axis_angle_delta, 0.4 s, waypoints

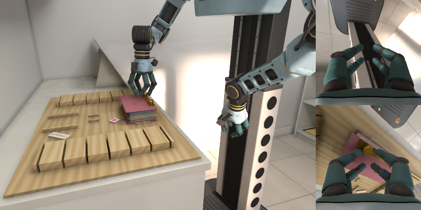R 337 -154 885, 7 3 -100, -42 91 0, 30, tips 19 -23 130, 19 23 131, -19 13 128, -19 -13 128. L 74 86 760, -31 -35 -88, 22 -93 29, 19, tips 19 18 131, 19 -18 131, -19 -18 131, -19 18 131. Base. Camera 666 633 1140, -43 -84 -34, -89 46 -2

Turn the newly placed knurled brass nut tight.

right position: -1.5 1.0 0.0; rotation: 0.00 0.01 1.00 60.9; gripper: 3.1; thumb: 0.0 -0.1 0.0; index: 0.0 0.1 0.0; middle: 0.0 1.0 0.3; ring: 0.0 -1.0 0.3
left position: 0.0 0.0 0.1; gripper: 2.0; thumb: 0.0 0.0 0.0; index: 0.0 0.0 0.0; middle: 0.0 0.0 0.0; ring: 0.0 0.0 -0.1
base: 0.0 0.0 0.0
